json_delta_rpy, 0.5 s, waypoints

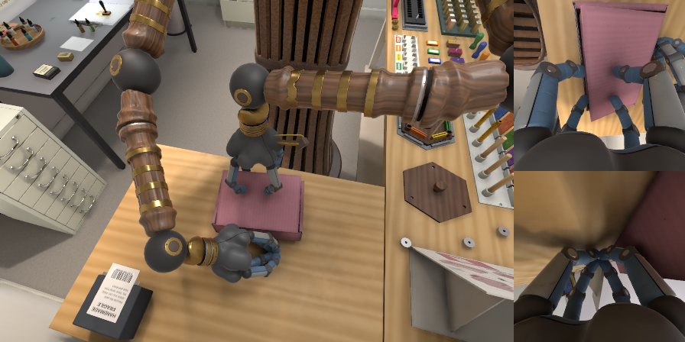R 689 64 29, -33 69 -64, -57 40 72, 4, tips 0 -13 179, 12 -1 177, 0 11 178, -12 -1 178. L 530 -16 115, 14 2 -99, 60 80 10, 71, tips 0 46 179, 46 1 179, 0 -45 179, -47 0 179. Base. Camera 863 107 728, -50 -18 -85, -26 97 -5

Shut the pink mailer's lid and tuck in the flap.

{"right": {"position": {"x": 8.1, "y": 0.0, "z": -0.3}, "rotation": {"roll": -0.1, "pitch": 0.0, "yaw": -0.7}, "grip": 0.00, "thumb": {"thumb_x": 0.0, "thumb_y": 2.9, "thumb_z": -1.1}, "index": {"index_x": -0.4, "index_y": 2.5, "index_z": -0.5}, "middle": {"middle_x": 0.0, "middle_y": -2.6, "middle_z": -1.3}, "ring": {"ring_x": 2.9, "ring_y": 0.3, "ring_z": -1.5}}, "left": {"position": {"x": -11.4, "y": -1.1, "z": -28.7}, "rotation": {"roll": -1.4, "pitch": 7.7, "yaw": -0.1}, "grip": 0.35, "index": {"index_x": -3.2, "index_y": 2.7, "index_z": -0.5}, "middle": {"middle_x": -4.2, "middle_y": 3.7, "middle_z": -1.7}, "ring": {"ring_x": 1.4, "ring_y": -1.1, "ring_z": 0.2}}, "base": {"forward": -0.1, "left": 0.0, "turn_left": 0.0}}
